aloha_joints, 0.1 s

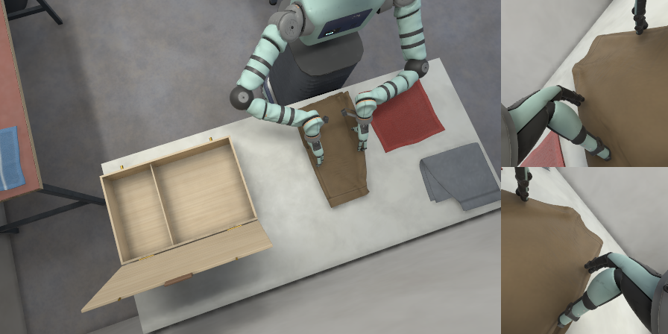R joints 58 65 -68 115 55 -74 94, 503 -216 838, 0 0 -100, 100 4 0, 81, tips 13 -10 103, 18 89 104, 3 89 105. L joints 60 21 -61 97 54 -106 106, 500 -18 838, 0 0 -100, -100 6 0, 81, tips 13 11 103, 18 -89 104, 3 -90 105. Torso joints 235. Base. Camera 743 -608 2243, -19 7 -98, 32 95 1
[1.053, 0.373, -1.060, 1.699, 0.951, -1.857, 1.858, 1.00, 0.013, 0.011, 0.103, 0.018, -0.089, 0.104, 0.003, -0.090, 0.105, 1.010, 1.137, -1.184, 2.010, 0.963, -1.289, 1.648, 1.00, 0.013, -0.010, 0.103, 0.018, 0.089, 0.104, 0.003, 0.089, 0.105, 0.235, 0.000, 0.000, 0.000]

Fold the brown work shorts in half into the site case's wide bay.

[1.045, 0.364, -1.069, 1.681, 0.931, -1.843, 1.861, 1.00, 0.013, 0.011, 0.104, 0.018, -0.088, 0.105, 0.003, -0.090, 0.105, 0.998, 1.112, -1.189, 1.993, 0.941, -1.294, 1.664, 0.99, 0.013, -0.010, 0.104, 0.018, 0.089, 0.105, 0.003, 0.090, 0.105, 0.235, 0.000, 0.000, 0.000]
